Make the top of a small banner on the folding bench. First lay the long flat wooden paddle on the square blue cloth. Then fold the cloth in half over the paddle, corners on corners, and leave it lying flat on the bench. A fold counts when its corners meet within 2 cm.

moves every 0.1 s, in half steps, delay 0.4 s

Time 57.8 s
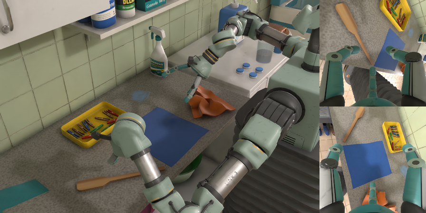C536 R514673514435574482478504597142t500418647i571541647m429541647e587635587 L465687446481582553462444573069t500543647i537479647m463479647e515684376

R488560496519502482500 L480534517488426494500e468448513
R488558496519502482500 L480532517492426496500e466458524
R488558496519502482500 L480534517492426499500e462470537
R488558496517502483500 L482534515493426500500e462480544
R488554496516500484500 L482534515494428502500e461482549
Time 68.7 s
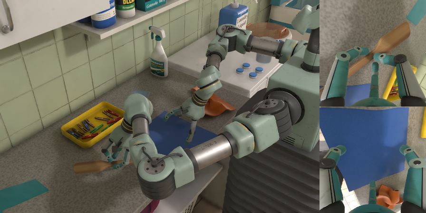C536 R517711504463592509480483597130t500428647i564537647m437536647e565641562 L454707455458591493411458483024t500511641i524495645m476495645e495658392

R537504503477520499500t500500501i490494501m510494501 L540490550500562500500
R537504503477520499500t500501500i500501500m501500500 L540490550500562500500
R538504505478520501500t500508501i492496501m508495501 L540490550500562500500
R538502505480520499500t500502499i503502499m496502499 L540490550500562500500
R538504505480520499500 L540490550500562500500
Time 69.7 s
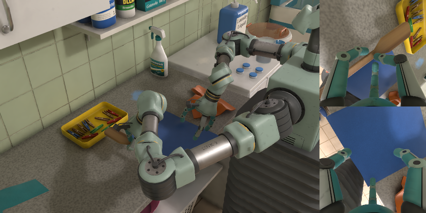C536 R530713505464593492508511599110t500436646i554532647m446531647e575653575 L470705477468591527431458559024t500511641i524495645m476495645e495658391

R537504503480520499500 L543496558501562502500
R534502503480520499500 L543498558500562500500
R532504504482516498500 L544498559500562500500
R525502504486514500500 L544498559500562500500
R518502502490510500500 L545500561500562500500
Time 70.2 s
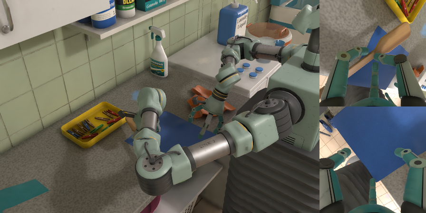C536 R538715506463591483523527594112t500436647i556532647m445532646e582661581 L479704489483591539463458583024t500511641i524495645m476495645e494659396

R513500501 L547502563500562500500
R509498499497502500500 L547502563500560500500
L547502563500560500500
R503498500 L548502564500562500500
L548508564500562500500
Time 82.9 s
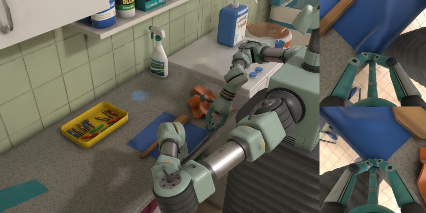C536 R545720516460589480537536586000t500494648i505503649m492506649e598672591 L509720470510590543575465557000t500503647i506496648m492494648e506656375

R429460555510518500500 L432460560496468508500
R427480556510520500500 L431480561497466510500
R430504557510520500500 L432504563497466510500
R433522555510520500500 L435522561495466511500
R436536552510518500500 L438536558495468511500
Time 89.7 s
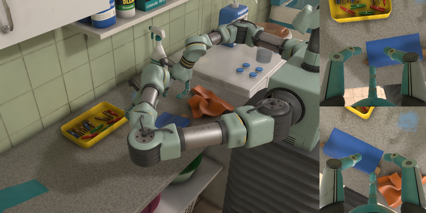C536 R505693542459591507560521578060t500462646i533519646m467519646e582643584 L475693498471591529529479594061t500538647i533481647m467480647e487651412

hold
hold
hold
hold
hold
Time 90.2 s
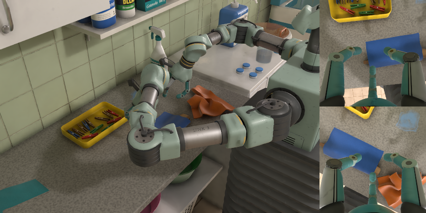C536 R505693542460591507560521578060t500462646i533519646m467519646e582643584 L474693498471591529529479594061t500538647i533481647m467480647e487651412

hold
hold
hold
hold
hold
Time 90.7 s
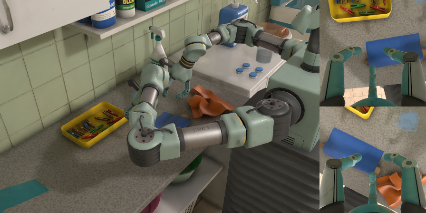C536 R505693542460591507560521578060t500462646i533519646m467519646e582643584 L474693498472591529529479594061t500538647i533481647m467480647e487651412

hold
hold
hold
hold
hold
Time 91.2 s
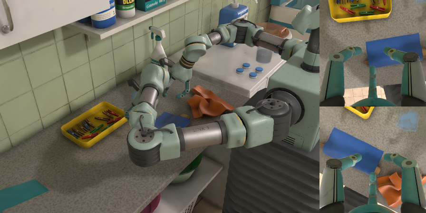C536 R505693542460591507560521578060t500462646i533519646m467519646e582643584 L474693498472591529529479594061t500538647i533481647m467480647e487651412

done
